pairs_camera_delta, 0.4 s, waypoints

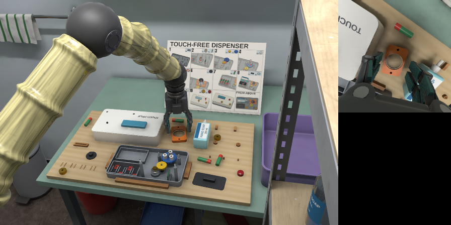R 37 53 1274, 8 80 59, 100 -7 -4, 69. Base. Camera 866, -8 -80 -59

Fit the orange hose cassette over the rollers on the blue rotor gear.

position x=+1 y=+23 z=+18 rotation rx=+0.6 ry=-0.5 rz=-0.2 | base forward=+0 left=+0 turn_left=+0.0
